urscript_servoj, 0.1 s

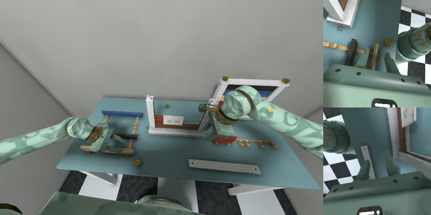R joints 63 46 -63 121 -142 113 -62, 398 -161 196, 0 18 -98, 100 5 1, 42. L joints 18 70 -43 116 -100 59 -81, 336 239 98, 3 -64 -77, -100 -5 0, 44. Torso joints 350. Base. Camera 140 9 625, 67 8 -74, 12 -99 0
servoj([1.0912, 0.8092, -1.1033, 2.1071, -2.4785, 1.9686, -1.0868]) # right
rq_move(157) # right
servoj([0.3199, 1.2299, -0.7483, 2.0271, -1.7444, 1.0296, -1.4186]) # left
rq_move(152) # left
set_torso([0.350])
set_base([0.000, 0.000, 0.0000])

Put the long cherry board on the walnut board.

servoj([1.1203, 0.9059, -1.1030, 2.0420, -2.4345, 1.9654, -1.2215]) # right
servoj([0.3209, 1.2284, -0.7494, 2.0255, -1.7461, 1.0310, -1.4187]) # left
